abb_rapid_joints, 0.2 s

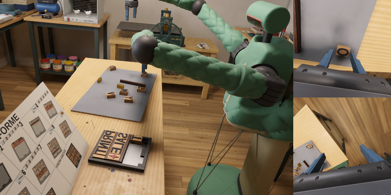R joints 123 52 -110 76 -72 101 -145, 857 -501 300, 0 0 -100, -22 -98 0, 110. L joints 105 12 -101 100 103 -80 83, 678 -173 58, 0 0 -100, -3 -100 0, 55. Torso joints 528. Base. Camera 456 1272 652, 11 -87 -48, -98 -17 8
T_ROB_R: MoveAbsJ [123.5,51.8,-110.0,75.6,-72.5,101.4,-145.1], vmax, fine, tool0;
T_ROB_R: g_MoveTo 110.0;
T_ROB_L: MoveAbsJ [104.8,12.1,-100.5,99.9,102.8,-80.2,83.4], vmax, fine, tool0;
T_ROB_L: g_MoveTo 54.7;
Set_torso [527.7];
Set_base [0.0,0.0,0.0];

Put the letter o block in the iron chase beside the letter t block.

T_ROB_L: MoveAbsJ [104.3,11.9,-100.8,99.7,102.4,-79.9,84.0], vmax, fine, tool0;
Set_base [0.0,0.1,0.0];
